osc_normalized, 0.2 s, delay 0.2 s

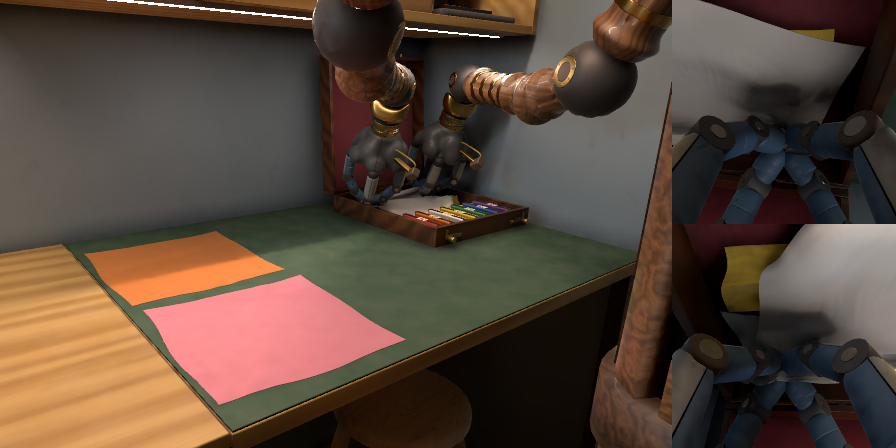R 830 -341 41, 41 4 -91, 52 81 27, 9, tips 0 -16 176, 12 -1 175, -1 13 175, -11 1 174. L 798 -162 39, 43 -10 -90, -71 58 -40, 5, tips 0 15 176, 12 0 175, 1 -10 174, -13 -1 175. Base. Camera -223 471 324, 85 -46 -28, -47 -88 3

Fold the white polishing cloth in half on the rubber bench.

[0.010, -0.008, -0.004, -0.020, 0.002, -0.007, 1.00, 0.000, 0.000, 0.000, 0.000, 0.000, 0.000, 0.000, 0.000, 0.000, 0.000, 0.000, 0.000, 0.010, -0.007, -0.002, 0.007, -0.002, 0.000, 1.00, 0.000, 0.000, 0.000, 0.000, 0.000, 0.000, 0.000, 0.000, 0.000, 0.000, 0.000, 0.000, 0.000, 0.000, 0.000]
